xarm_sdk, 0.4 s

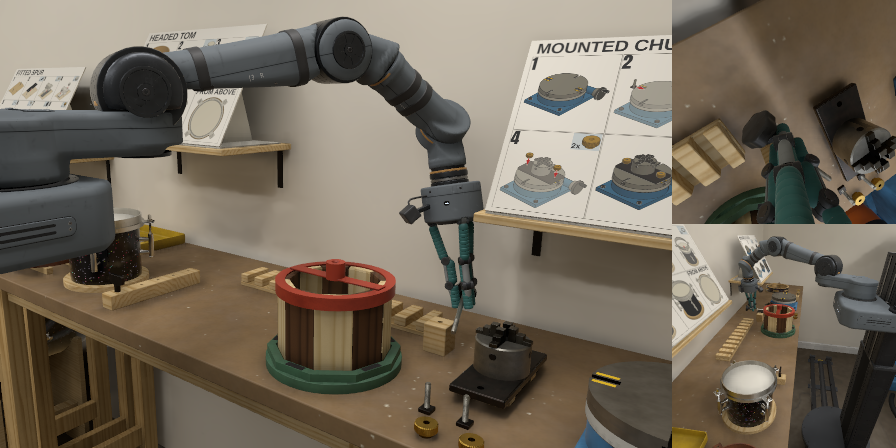R 629 -334 77, -7 -23 -97, 27 -94 20, 14. Base. Camera -251 -704 414, 79 58 -22, 59 -81 1
arm.set_servo_cartesian([629.4, -333.6, 77.0, 168.2, 7.3, 14.7])
arm.set_gripper_position(91)
base.move(0.0, 0.0, 0.0)

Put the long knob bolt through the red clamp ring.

arm.set_servo_cartesian([642.4, -299.6, 158.6, 169.2, 6.3, 1.8])
arm.set_gripper_position(53)
